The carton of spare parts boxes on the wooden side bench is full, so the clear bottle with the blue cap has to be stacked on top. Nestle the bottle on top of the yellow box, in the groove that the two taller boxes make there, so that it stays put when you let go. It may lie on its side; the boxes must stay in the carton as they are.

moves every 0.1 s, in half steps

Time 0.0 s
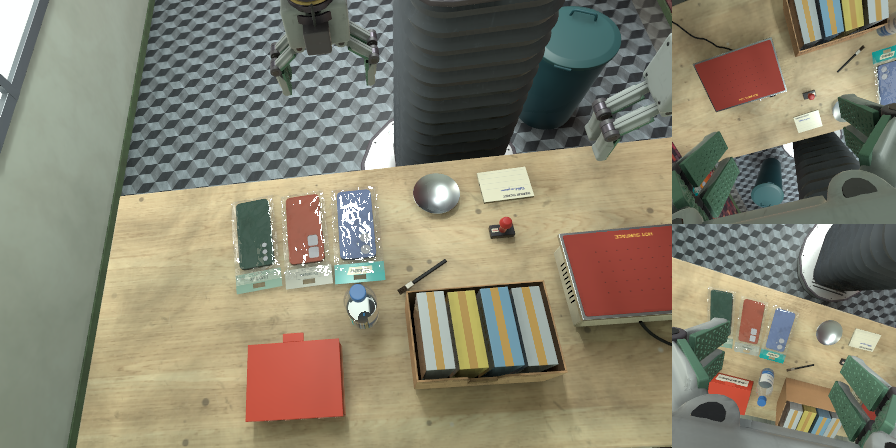C564 R482631376500600501600500504112e418558453 L582627335501600500400501495112e659584398

R502496502 L502498502
R500504498501506496500
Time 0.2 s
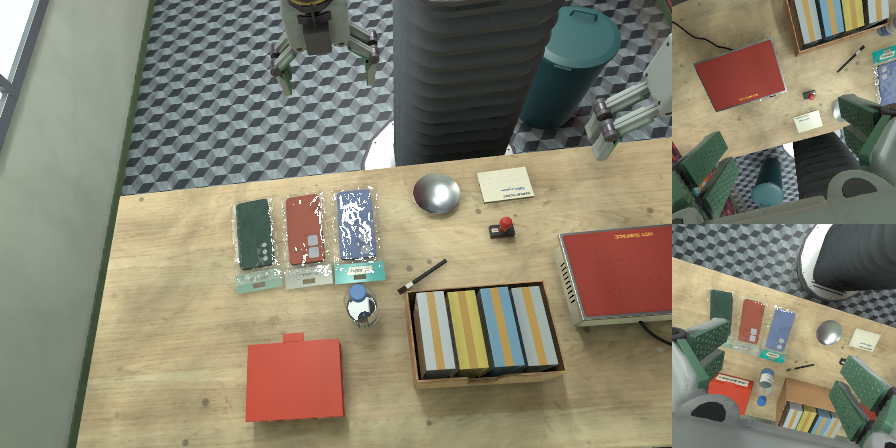C564 R482631376501600501600499504112e418558453 L582627335501600500400501495112e659584398

R499518490501516490500
R498526484504524484500
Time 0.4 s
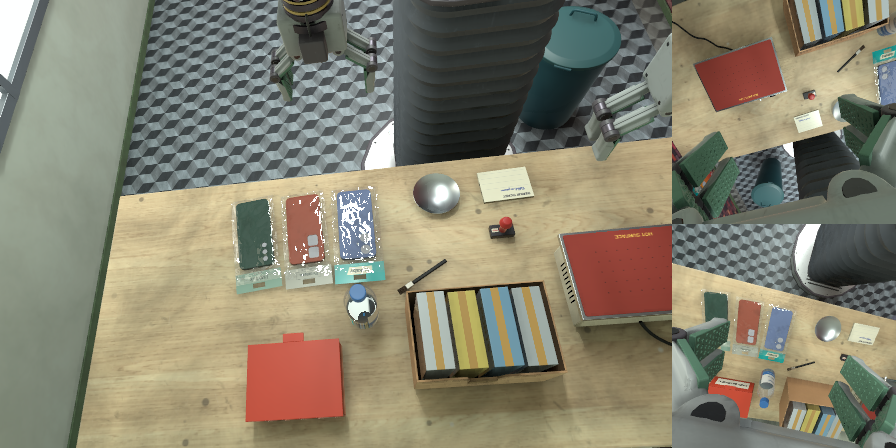C564 R482634374505600502600495496112e418559452 L582627335501600500400501495112e659584398

R498526482504530482500
R498526482503532480500
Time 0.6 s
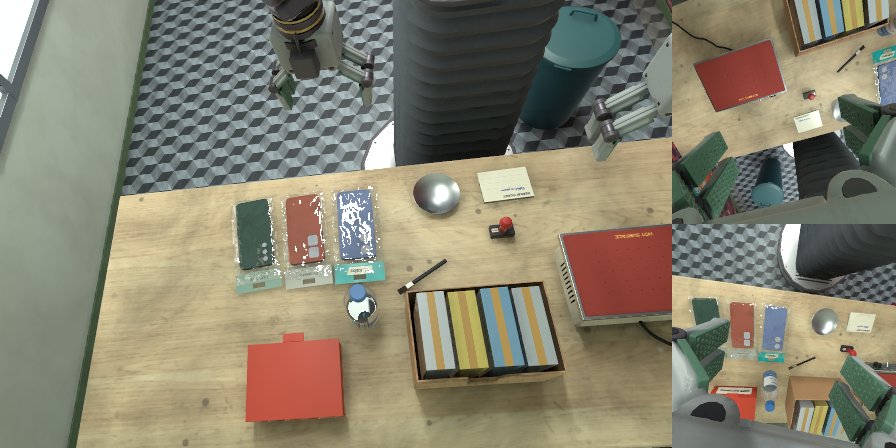C564 R481637372512599503598488484112e416561451 L582627334501600500400501495112e659584398

R500524482503532480500 L503496505
R501524480505532478500
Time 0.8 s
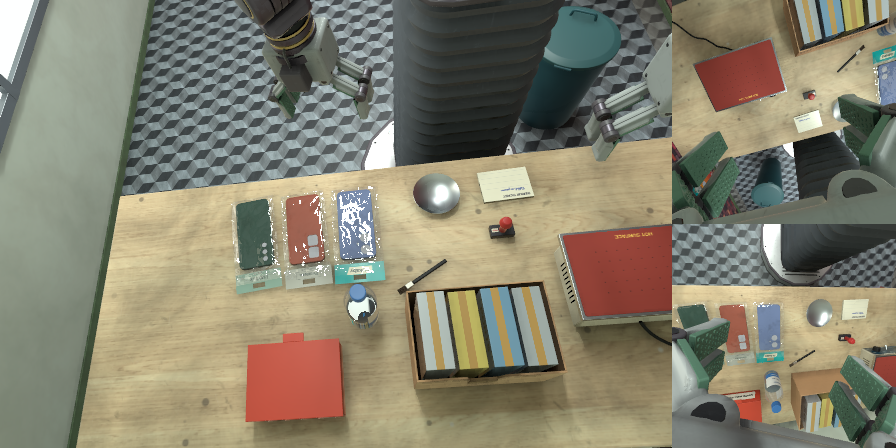C564 R481640369521598502594481472112e414565451 L582627335501600500400501495112e659584398

R501524480505532480500
R499524480503532480500
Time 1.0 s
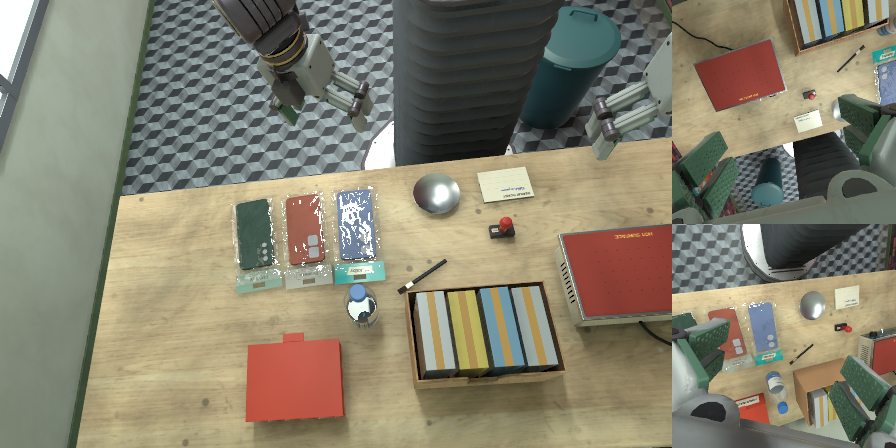C564 R481643367528596501588475461112e413568450 L582627335501600500400501495112e659584398

R501524480503532480500 L502498502
R501524480503532480500
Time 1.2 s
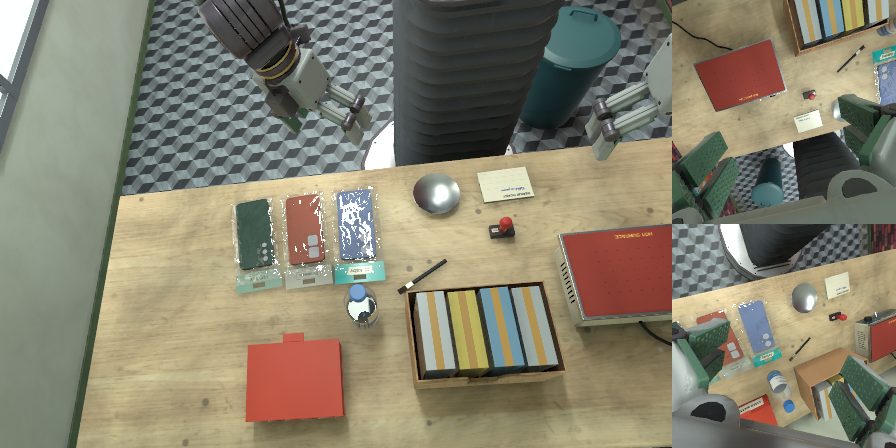C564 R481646364535594499581469450112e411572451 L582627335501600500400501495112e659584398

R499524480503534480500e490526499
R499522480503534478500e490526501
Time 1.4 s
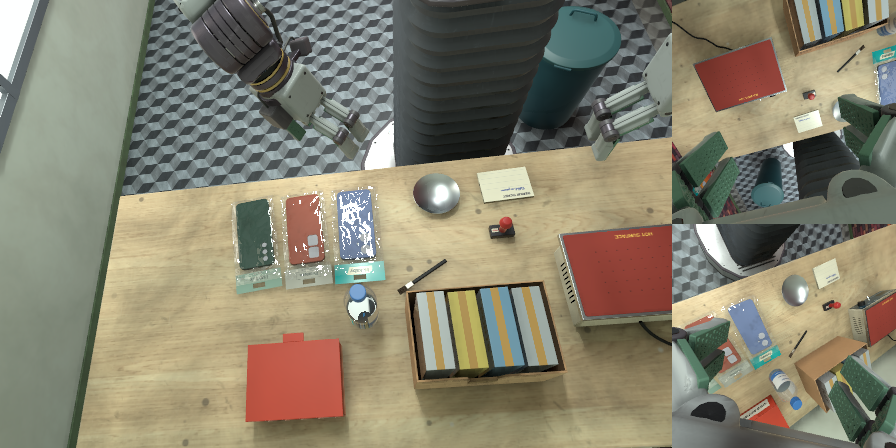C564 R481649361542591495571464439112e409575451 L582627335501600500400501495112e659584398

R501522480505532478500e490528499
R501524480505532480500
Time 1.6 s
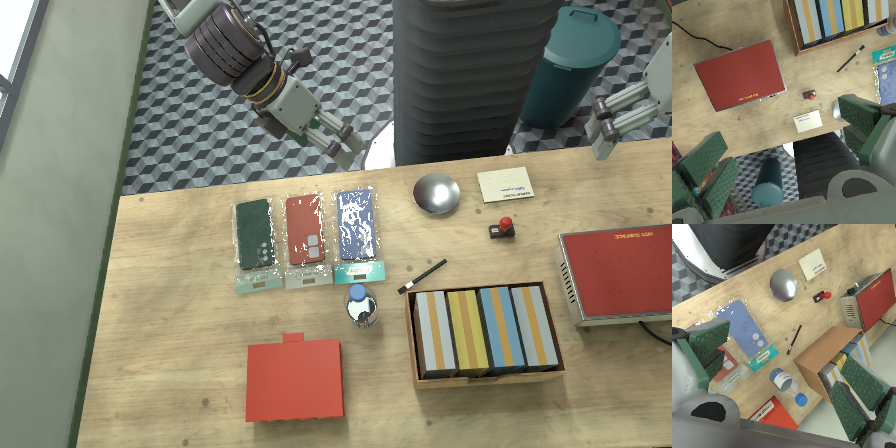C564 R481652359549587492560460430112e408578452 L582627335501600500400501495112e659584398

R499524480505532480500
R499520478503532480500
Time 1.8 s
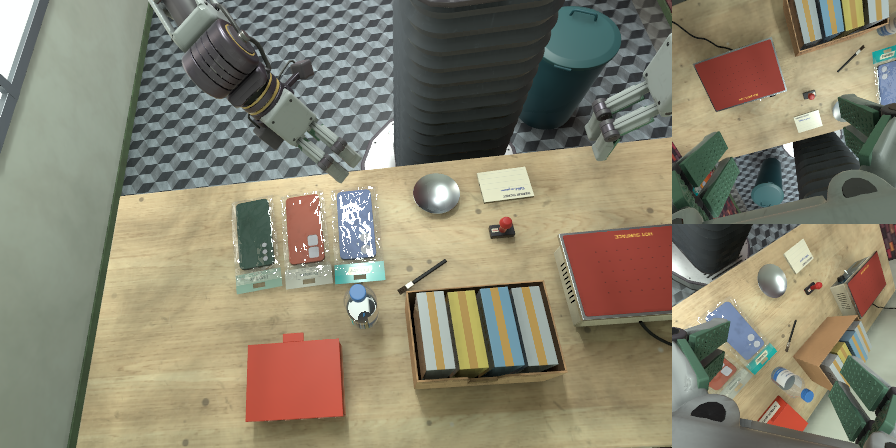C564 R481655356554583487548457423112e407582452 L582627335501600500400501495112e659584398

R499522480503532480500
R499524480503532480500
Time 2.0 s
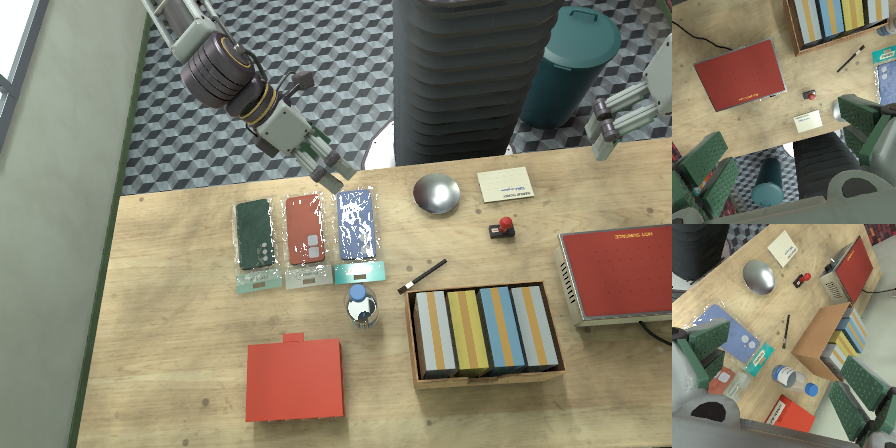C564 R480658353558579481535455418112e406585453 L582627335501600500400501495112e659584398

R501524480503534480500
R501522480503534480500
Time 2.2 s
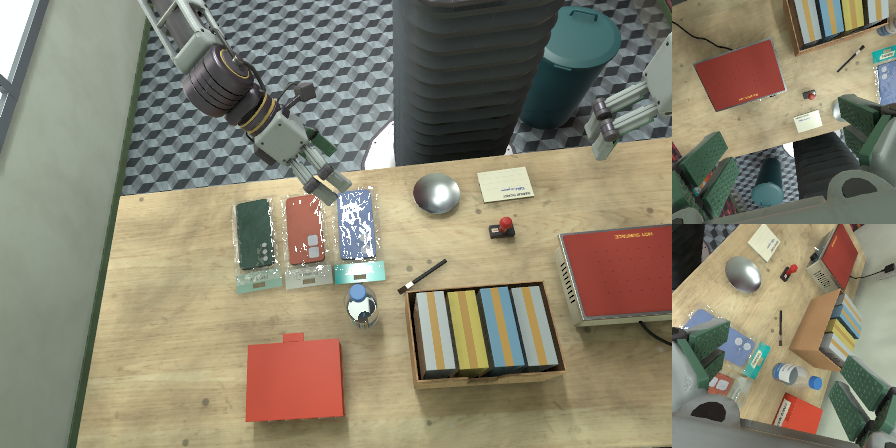C564 R480661350561575475520454413112e405589454 L582627335501600500400501495112e659584398

R499520480503532480500
R499522480505532480500
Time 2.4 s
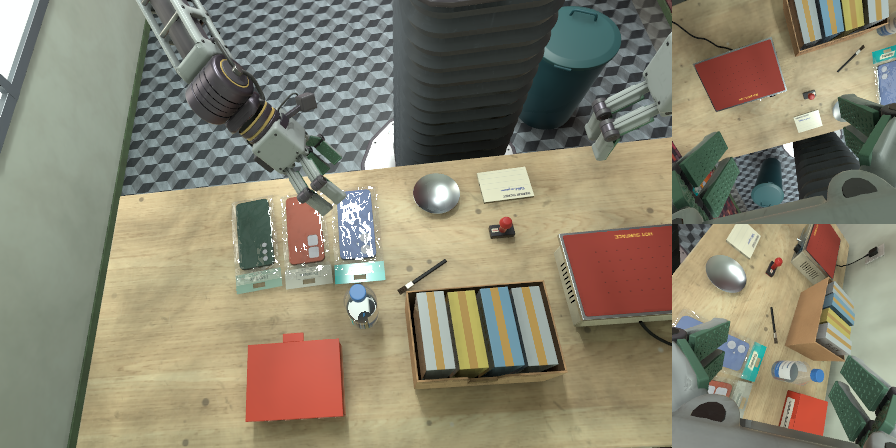C564 R480664347563571468506455411112e404591454 L582627335501600500400501495112e659584398

R501522480505532480500e497522495
R501522480503532480500e496524497
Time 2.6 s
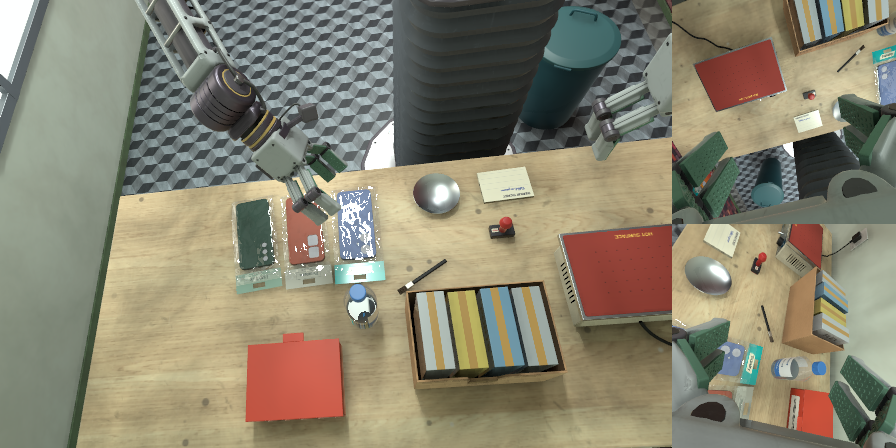C564 R480667345564567462491457410112e404593454 L582627335501600500400501495112e659584398

R499522480503532480500e496528497
R498522482503532480500
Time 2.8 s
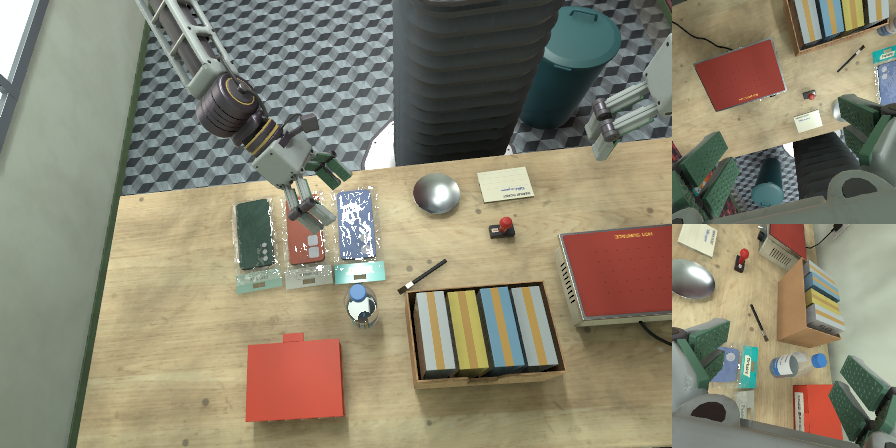C564 R480670342564562455477459411112e404596454 L582627335501600500400501495112e659584398

R498522482503534478500
R500520484503530480500
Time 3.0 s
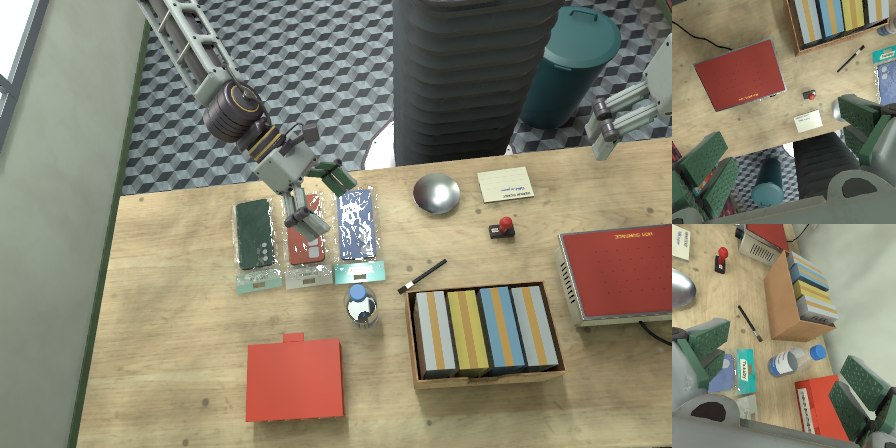C564 R480673339563558448463463415112e403599454 L582627335501600500400501495112e659584398

R500516488504524486500
R499512490504522488500
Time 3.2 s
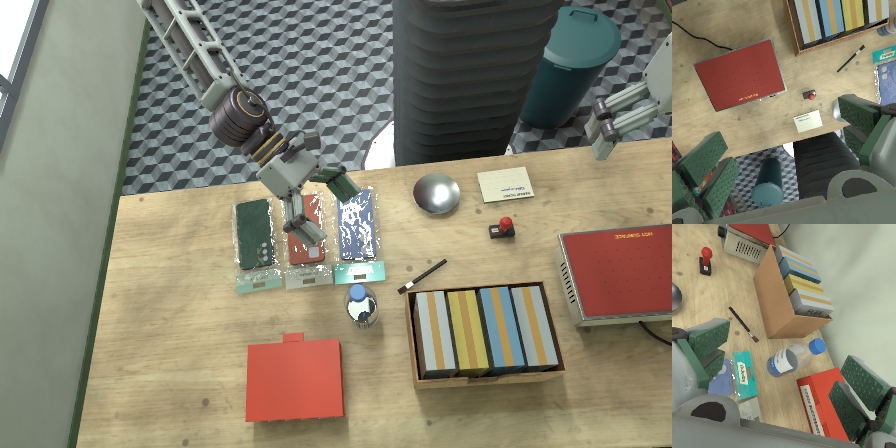C564 R479675337561556444454467418112e403602453 L582627335501600500400501495112e659584398

R501510490502520488474
R501512492502520486500
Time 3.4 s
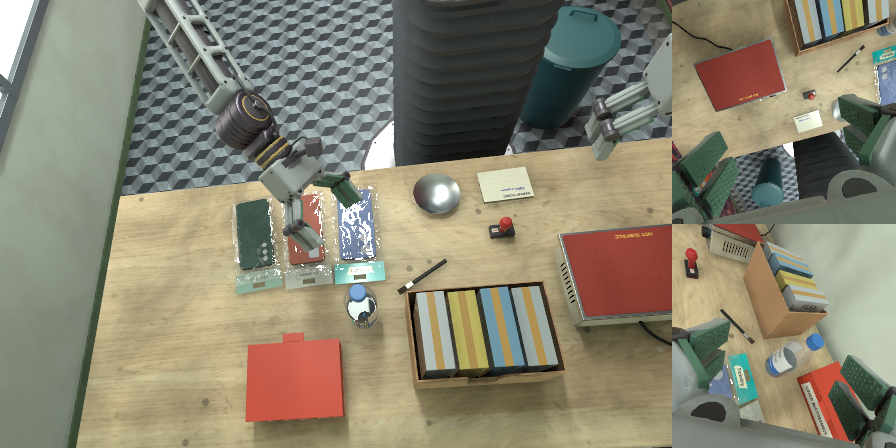C564 R480677335559553440446470421108e403602452 L582627335501600500400501495112e659584398

R499514492502522486500
R499512492502522488500
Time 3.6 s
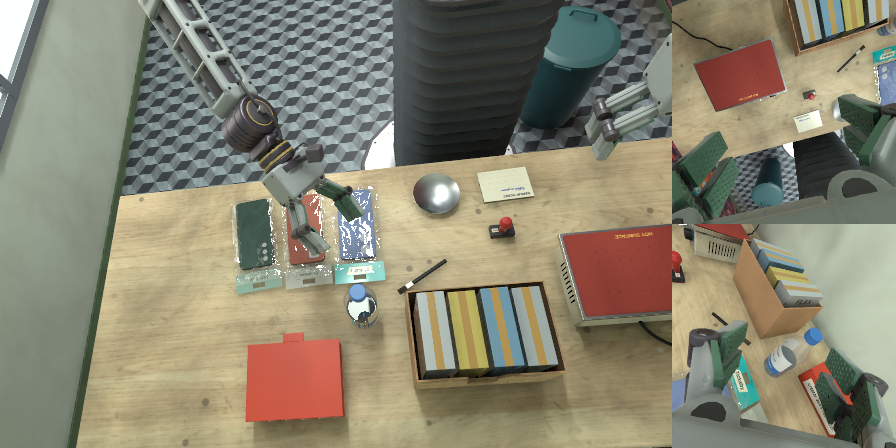C564 R479679334556551435438474426086e404603451 L582627335501600500400501495112e659584398

R501510492502520488500
R501510492502520488500
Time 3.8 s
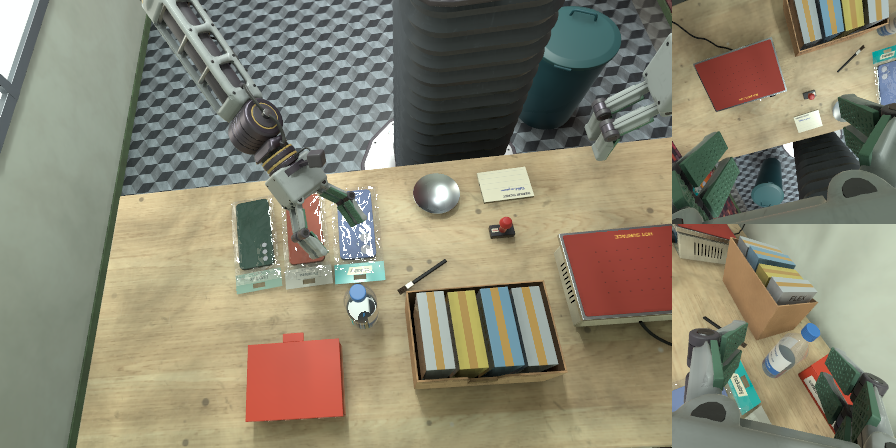C564 R479681332554549431432478430086e404603449 L582627335501600500400501495112e659584398

R499512494502520488500
R501510492502518488500
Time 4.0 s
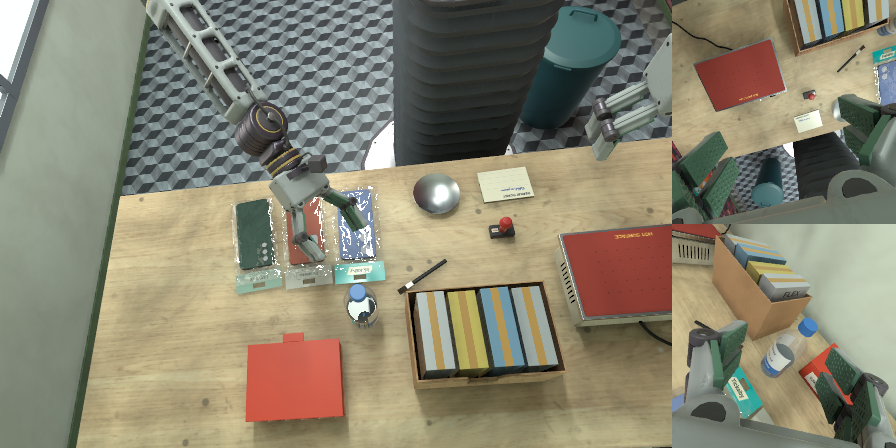C564 R479683331551547428426481435086e404604448 L582627335501600500400501495112e659584398

R501512492504520488500
R503512490504522486500e509492467
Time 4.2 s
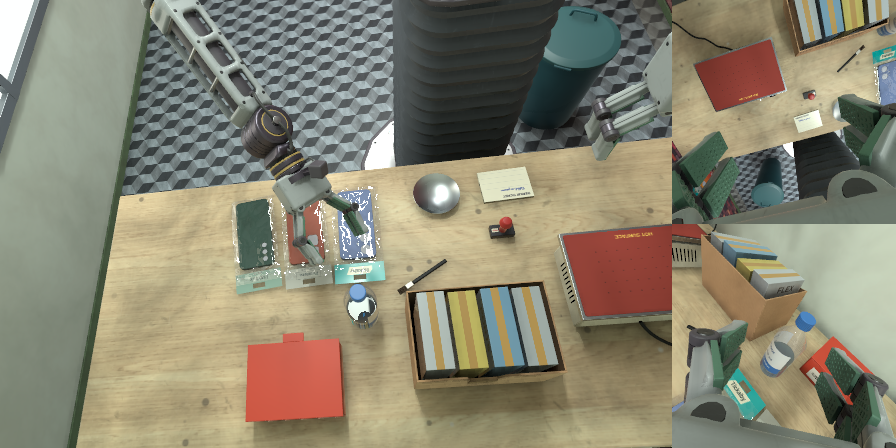C564 R479685330547546425420486441086e405605446 L582627335501600500400501495112e659584398

R504516486502526484500e515488452
R504524484502530482500e521480438
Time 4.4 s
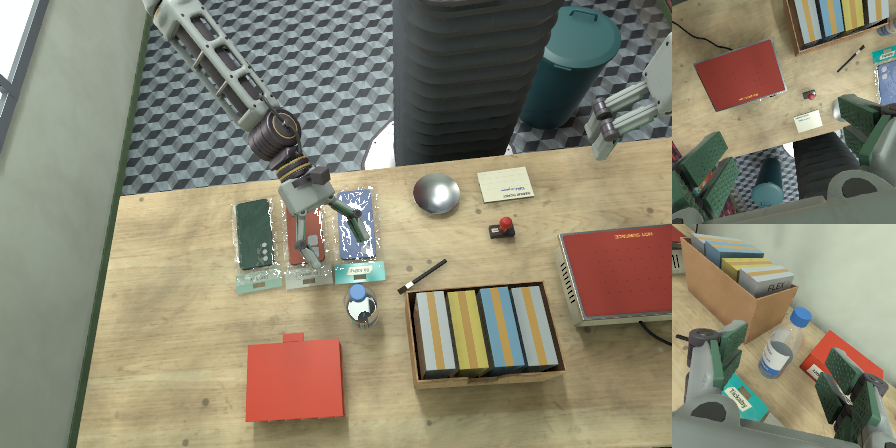C564 R479687328542544421414492450086e406604442 L582627335501600500400501495112e659584398

R504526486502528484500e525478433
R504524488502520486500e529480433
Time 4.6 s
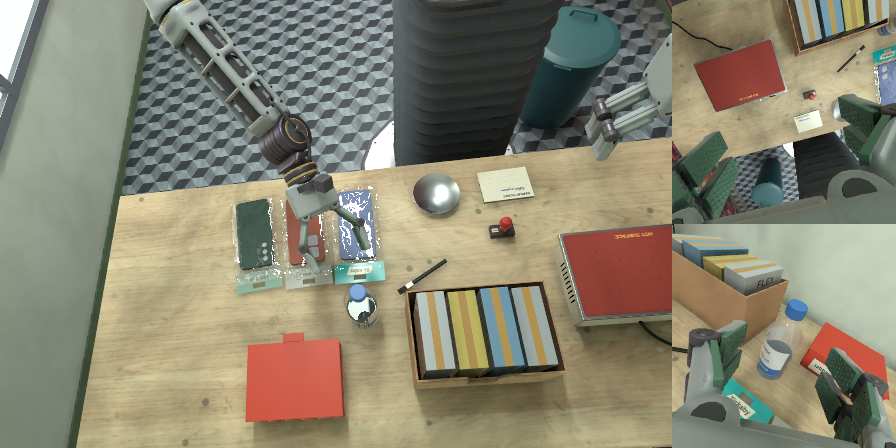C564 R480691326537543417409498458086e408602435 L582627335501600500400501495112e659584398

R503516494501512492500
hold
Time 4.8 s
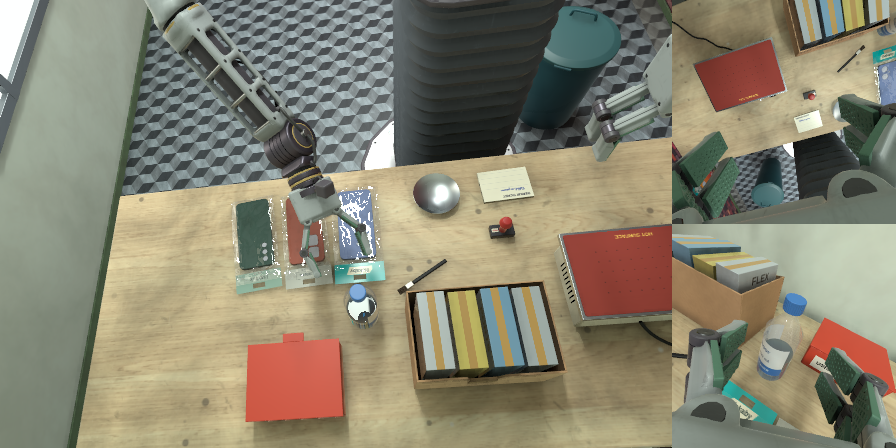C564 R480692325535542416408500461086e410600431 L582627334501600500400501495112e659584398

hold
hold
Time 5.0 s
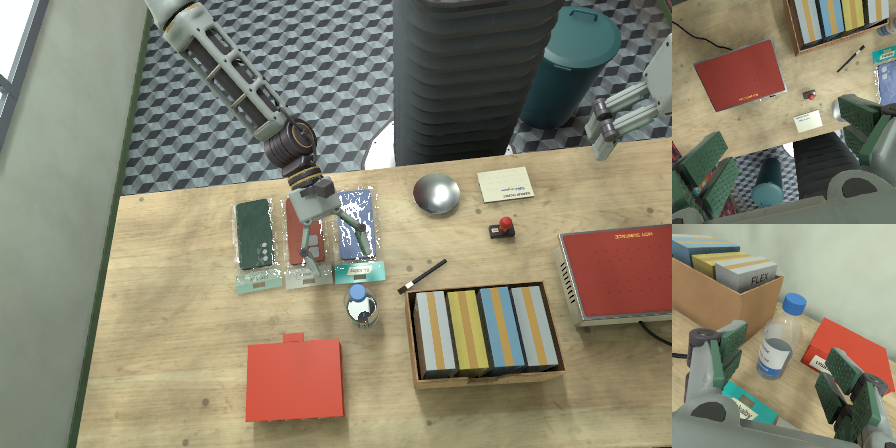C564 R480692325535542416408500462086e410600431 L582627335501600500400501495112e659584398

hold
hold
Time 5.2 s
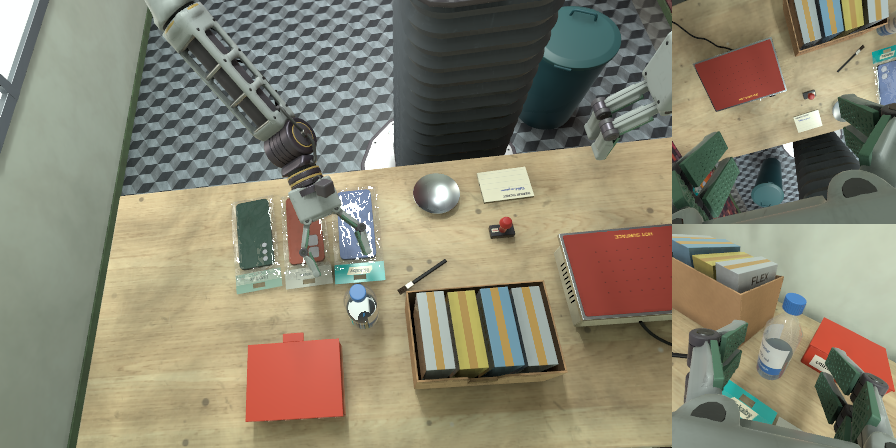C564 R480692325535542416408500462086e410600431 L582627335501600500400501495112e659584398

R504494501
R506492503
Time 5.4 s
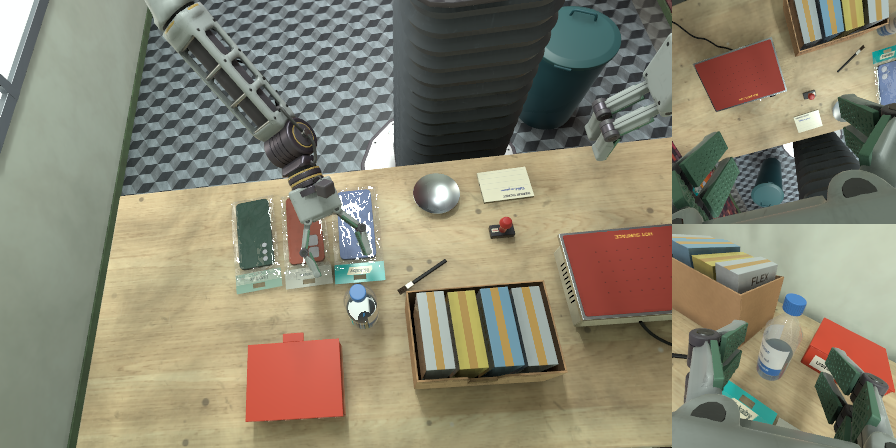C564 R480692325535542416408500462086e410600430 L582627335501600500400501495112e659584398

hold
hold
hold
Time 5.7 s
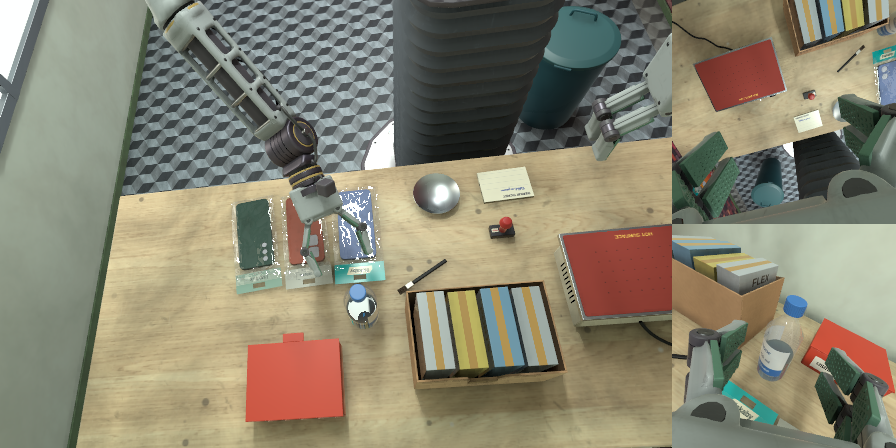C564 R480692325535542416408500462086e410600431 L582627335501600500400501495112e659584398

hold
R508508489e522482459
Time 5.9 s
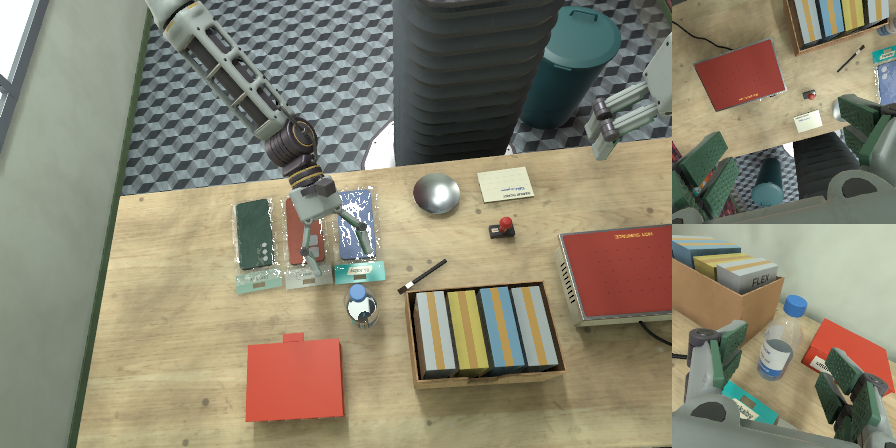C564 R480692325535542416408500462086e410600431 L582627335501600500400501495112e659584398

R513520476e547470420
R518526468e561464407
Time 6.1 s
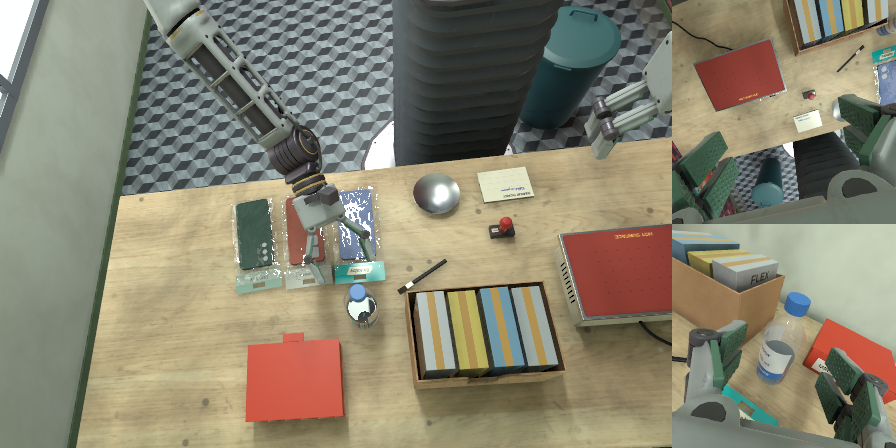C564 R482695322535542416408500461086e415596423 L582627335501600500400501495112e659584398

R516524474e566468414
R513516480e560470432
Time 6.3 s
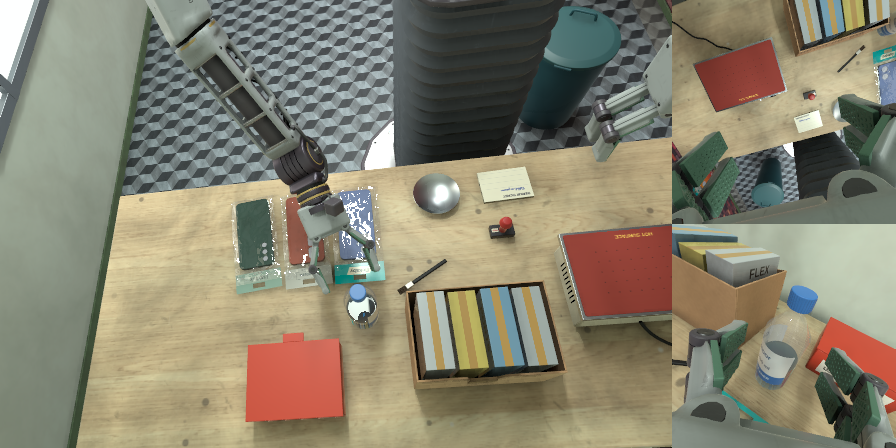C564 R483698319535542416408500461086e421593414 L582627334501600501400501495112e659584398

R510508483e559478439
R508510485e562476442
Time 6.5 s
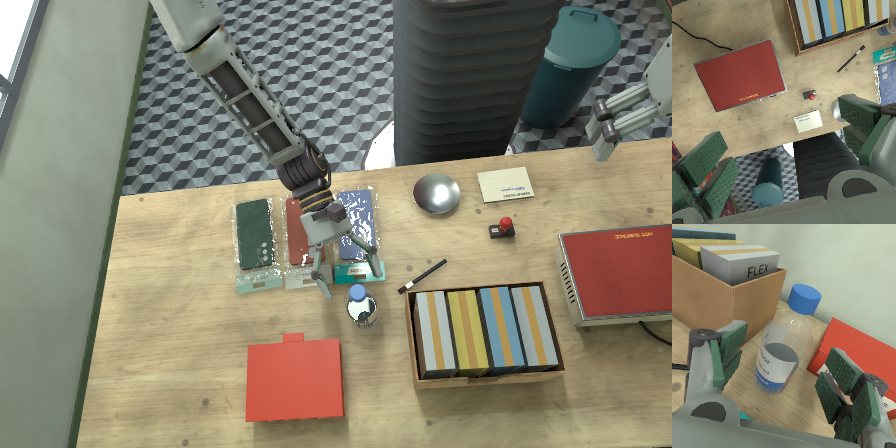C564 R484700317535542416408500461086e427590408 L582627335501600500400501495112e659584398

R510510485e573476439 L501496504
R510512485e585478437
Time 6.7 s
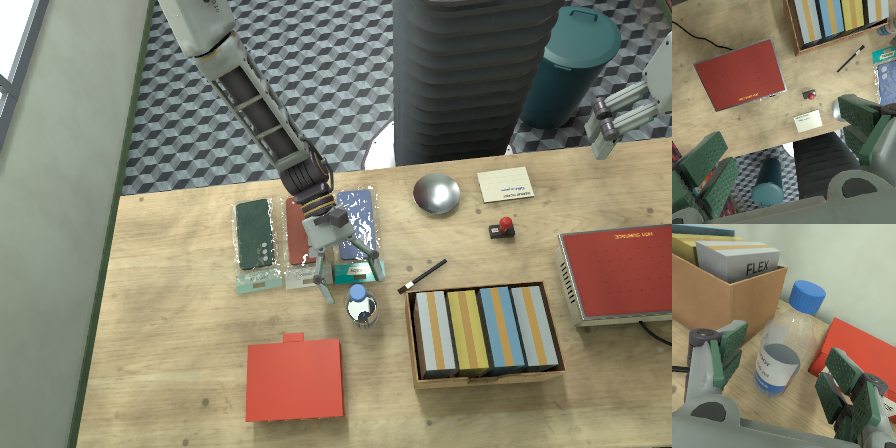C564 R485701315535542416408500461086e434587402 L582627335501600500400501495112e659583398

R510508485e587478443
R507500491e555488467
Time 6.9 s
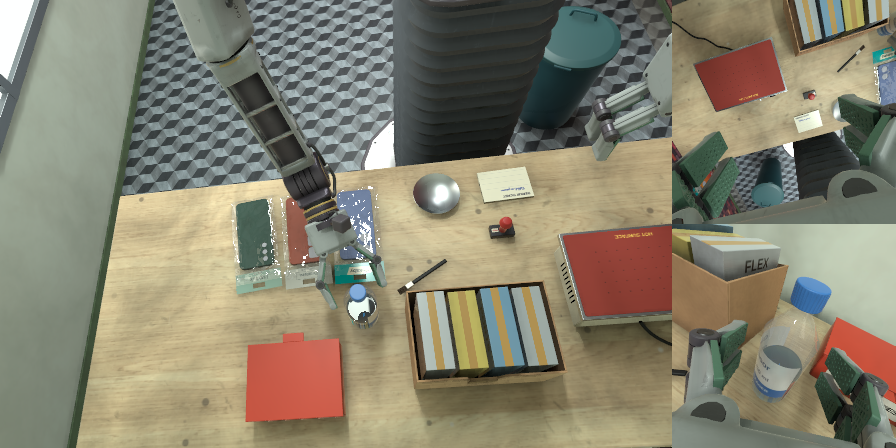C564 R486702313535542416408500461086e443585396 L582627334501600501400501495112e659584398

hold
hold
